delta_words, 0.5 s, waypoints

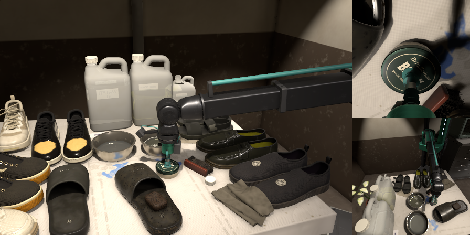R -19 548 809, 0 100 0, 7 0 100, 0. Camera 573, 1 42 91, 100 -2 0

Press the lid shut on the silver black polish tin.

R down 18 tipaway 0
